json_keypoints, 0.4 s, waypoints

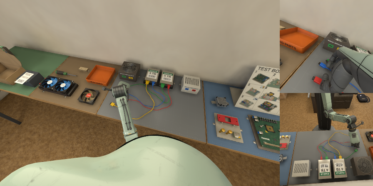R 529 378 20, -1 29 -96, 99 10 3, 12, tips 22 34 129, 24 79 130, 8 52 89, -13 48 79. Base. Head 23 54. Camera 98 29 743, 55 23 -81, 39 -92 0
{"arm": {"points": [529.3, 342.8, 135.0, 512.6, 376.5, 19.9, 544.7, 379.8, 20.7], "thumb": [22.2, 34.3, 128.7], "index": [23.5, 78.9, 130.5], "middle": [8.2, 52.4, 89.3], "ring": [-13.4, 48.4, 79.3]}, "base": [0.0, 0.0, 0.000], "head": [0.397, 0.936]}

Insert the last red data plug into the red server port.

{"arm": {"points": [502.1, 332.8, 133.3, 485.7, 366.7, 18.2, 517.9, 370.0, 19.2], "thumb": [22.0, 34.2, 128.7], "index": [23.1, 78.2, 130.2], "middle": [8.2, 52.3, 88.8], "ring": [-13.9, 48.7, 79.4]}, "base": [0.2, 0.0, 0.000]}
